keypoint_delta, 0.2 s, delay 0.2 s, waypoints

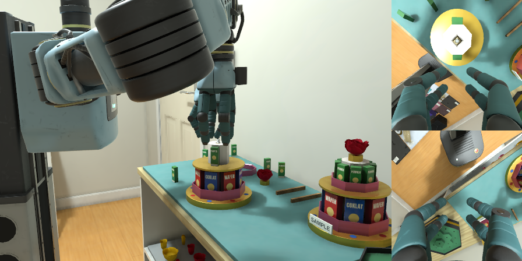R 39 121 624, 0 100 0, 22 0 98, 35, tips 19 -26 131, 19 25 131, -19 26 131, -19 -26 131. L 38 172 922, 0 100 0, 93 0 -37, 34, tips 18 25 131, 19 -25 131, -19 -25 131, -19 25 131. Base. Camera 398, 0 18 98, 100 2 0

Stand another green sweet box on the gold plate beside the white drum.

R499500501501500495503500504t500502500i500500500m500500500r500501500 L500496501503501498494501501t500500500i500500500m500501500r500500500 B500500500
